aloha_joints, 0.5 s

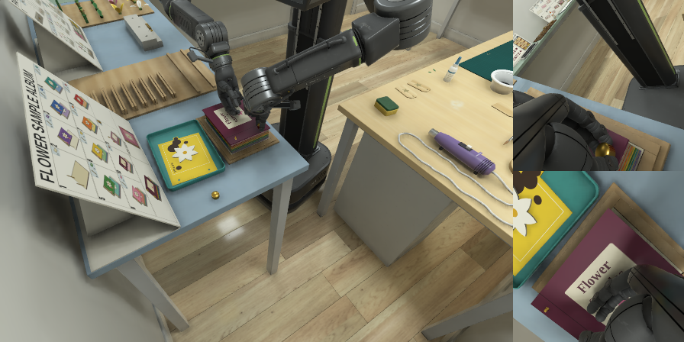R joints 61 16 -87 98 -124 49 8, 449 164 886, 23 95 -22, -5 -21 -98, 18, tips 13 24 104, 20 55 105, 5 55 105, -8 34 56, -18 33 50. L joints 86 55 -111 91 126 -72 -108, 427 242 860, 1 -1 -100, 65 76 0, 9, tips 15 -27 105, 20 -49 105, 5 -48 106, -9 -36 47, -18 -35 43. Torso joints 725. Base. Camera 845 656 1368, -45 -46 -77, -72 69 1
[1.494, 0.955, -1.937, 1.586, 2.199, -1.251, -1.884, 0.11, 0.015, -0.027, 0.105, 0.020, -0.049, 0.105, 0.005, -0.048, 0.106, -0.009, -0.036, 0.047, -0.018, -0.035, 0.043, 1.059, 0.272, -1.518, 1.716, -2.163, 0.853, 0.139, 0.22, 0.013, 0.024, 0.104, 0.020, 0.055, 0.105, 0.005, 0.055, 0.105, -0.008, 0.034, 0.056, -0.018, 0.033, 0.050, 0.725, 0.000, 0.000, 0.000]

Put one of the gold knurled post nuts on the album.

[1.612, 0.933, -2.122, 1.588, 2.311, -1.153, -1.888, 0.19, 0.014, -0.024, 0.105, 0.020, -0.053, 0.106, 0.005, -0.053, 0.106, -0.009, -0.036, 0.046, -0.018, -0.035, 0.043, 1.046, 0.274, -1.523, 1.708, -2.176, 0.834, 0.134, 0.27, 0.013, 0.025, 0.104, 0.020, 0.055, 0.105, 0.005, 0.062, 0.105, -0.008, 0.034, 0.056, -0.018, 0.033, 0.050, 0.727, 0.000, 0.000, 0.000]
